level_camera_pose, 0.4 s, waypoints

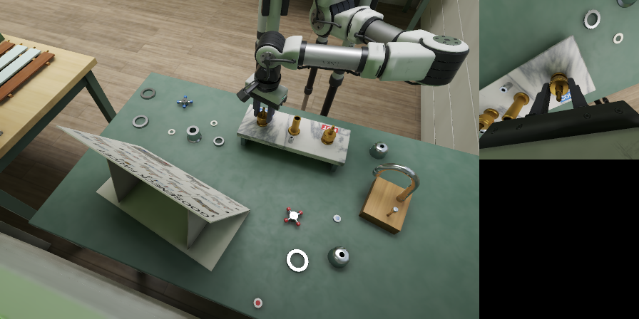R 69 609 552, -1 100 0, -81 -1 58, 35. Base. Camera 719, 0 84 54, 100 0 0
R517652388499600500419499558035 B500500500

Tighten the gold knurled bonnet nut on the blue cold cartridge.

R517652388499600500492500600000
